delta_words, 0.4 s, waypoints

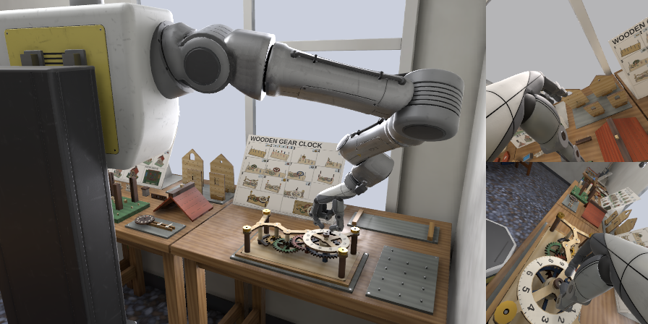R 230 496 971, -3 100 -2, -82 -1 57, 4, tips 17 36 122, 18 66 124, 7 47 80, -11 44 71. L -284 236 1385, 0 100 0, -33 0 -94, 104, tips 9 10 133, 25 -112 135, 6 -113 135, -11 -113 131. Base. Camera 607, -1 29 96, 100 2 0

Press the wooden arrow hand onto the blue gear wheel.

R left 2 up 1 near 2 tipaway 1 tipright 1 open 1t500500500i500500500m500500500r500500500 L right 0 tipaway 0 B500500500
